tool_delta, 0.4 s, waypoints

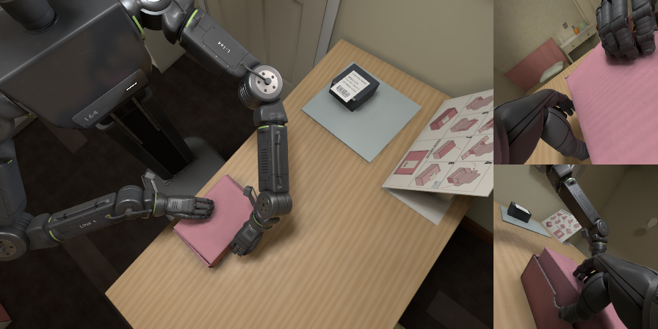R -201 789 178, 41 91 12, 91 -39 -15, 54, tips 12 6 104, 18 72 105, 3 74 105, -10 73 102, -23 74 92. L -80 836 86, -13 99 3, 63 6 77, 60, tips 15 -3 104, 17 -75 105, 3 -75 106, -11 -76 102, -22 -75 92. Base. Camera 1669, -8 93 35, 100 8 0

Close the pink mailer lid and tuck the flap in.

R501491510526488503499t501499500i500499501m500497500r500500500l500500500 L500500500499500498499t500499500i500500500m500500500r500501500l499498499 B500500500
